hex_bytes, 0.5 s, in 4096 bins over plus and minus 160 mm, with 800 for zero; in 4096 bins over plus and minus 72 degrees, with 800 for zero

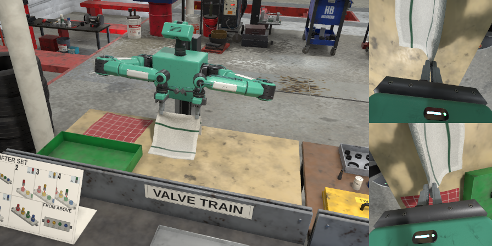R -118 914 1636, -3 99 -11, -26 -11 -96, 9. L 83 914 1588, -4 99 -11, 26 11 96, 4. Base. Camera 1094, 1 52 86, 100 -1 0

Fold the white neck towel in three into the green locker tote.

64DB4728574C802808F449B34A42848B67FA802FFF800800800
